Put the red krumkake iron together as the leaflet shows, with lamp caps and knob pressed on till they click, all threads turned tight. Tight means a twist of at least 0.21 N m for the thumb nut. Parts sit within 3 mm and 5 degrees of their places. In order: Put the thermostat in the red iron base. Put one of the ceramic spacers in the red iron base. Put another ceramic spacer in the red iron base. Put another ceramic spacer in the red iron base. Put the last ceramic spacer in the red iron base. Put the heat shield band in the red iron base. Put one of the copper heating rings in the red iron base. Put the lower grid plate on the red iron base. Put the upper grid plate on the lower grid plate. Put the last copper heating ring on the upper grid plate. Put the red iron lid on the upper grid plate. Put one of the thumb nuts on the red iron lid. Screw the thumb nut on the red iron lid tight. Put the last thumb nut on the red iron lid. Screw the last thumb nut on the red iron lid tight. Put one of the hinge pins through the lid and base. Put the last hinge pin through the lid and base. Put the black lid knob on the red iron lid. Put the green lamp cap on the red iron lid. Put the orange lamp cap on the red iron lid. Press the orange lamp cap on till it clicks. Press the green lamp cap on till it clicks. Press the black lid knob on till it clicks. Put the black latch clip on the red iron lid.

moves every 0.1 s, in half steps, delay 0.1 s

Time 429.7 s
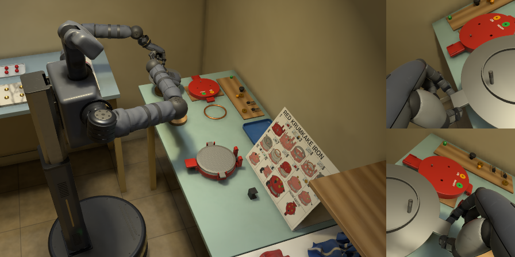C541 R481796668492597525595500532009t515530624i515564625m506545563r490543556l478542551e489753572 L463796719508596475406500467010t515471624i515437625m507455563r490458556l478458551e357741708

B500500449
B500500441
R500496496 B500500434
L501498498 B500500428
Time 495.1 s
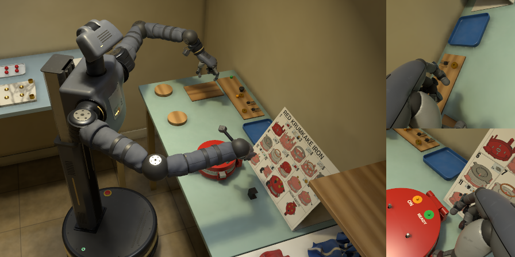C541 R551789540473593526572502569043t515507624i515586625m506544574r490540566l479539560e474748483 L525776665500600500406500535042t515493618i515414620m507457574r490460566l479461559e438742719

B500500507
B500500518
R501500502 L498500501 B500500532
R500500504 B500500545
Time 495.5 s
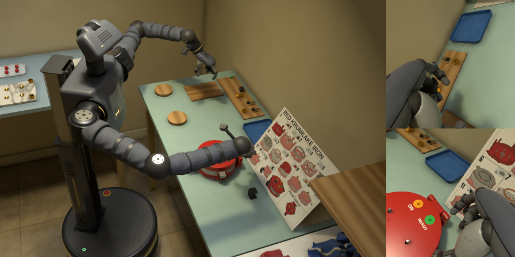C541 R553789547471593525569502573043t515507624i515586625m506544574r490540566l479539560e479748487 L521776671500600500405500530042t515493618i515414620m507457574r490460566l479461559e431742721

L498500505 B500500556
R499498504 L497500503500498500500 B500500564
B500500570
L498500500 B500500575
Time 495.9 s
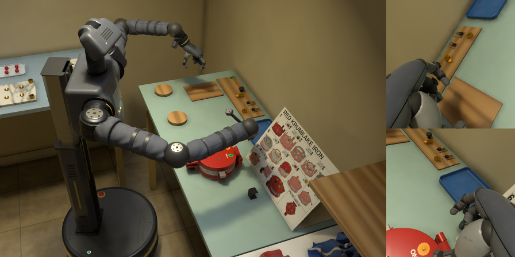C541 R557789573468593520556502583043t515507624i515586625m506544574r490540566l479539560e491748499 L506776690500600500401500514042t515493618i515414620m507457574r490460566l479461559e413742725

B500500577
R498500502 B500500576
B500500572
B500500566
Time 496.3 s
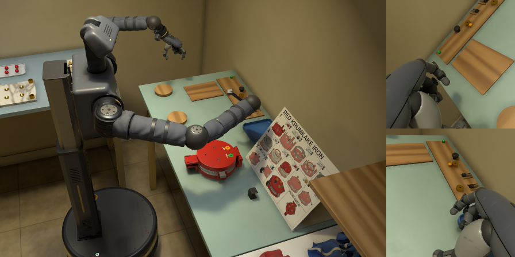C541 R556789610464593512536502593043t515507624i515586625m506544574r490540566l479539560e508748523 L479776712500600500400500491042t515493618i515414620m507457574r490460566l479461559e381742725

B500500558
R500500496 B500500549
L502500498 B500500538
R503500496 B500500525
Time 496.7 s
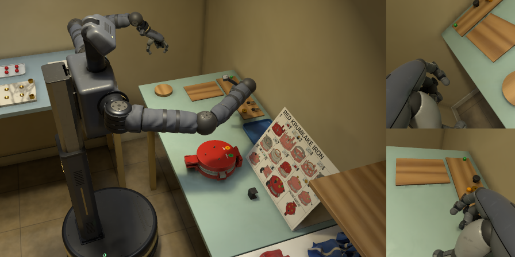C541 R549789636463593506520502598043t515507624i515586625m506544574r490540566l479539560e518748544 L457776724500600500403500475042t515493618i515414620m507457574r490460566l479461559e357742720

R503500496 L503498496 B500500511
R503500495 L505498497500502500500 B507500503
B518500503
B526500506
